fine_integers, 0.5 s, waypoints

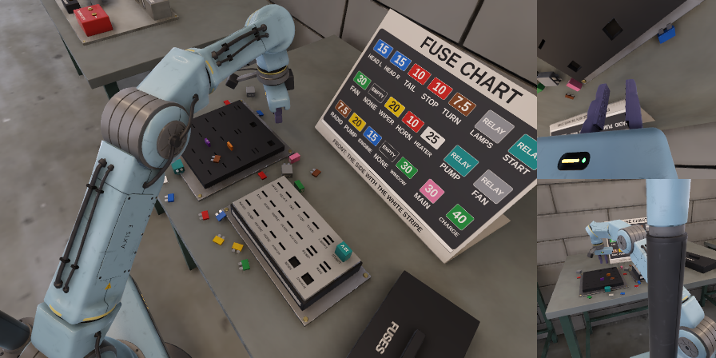R 640 239 53, 8 -7 -99, 43 90 -3, 25. Base. Camera 251 -274 585, 37 51 -78, 82 -57 2
63999,23866,5330,6730,29736,-844,2478,0,0,0

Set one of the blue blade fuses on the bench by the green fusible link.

63986,31320,3853,1428,30981,-71,2479,2,-38,-1
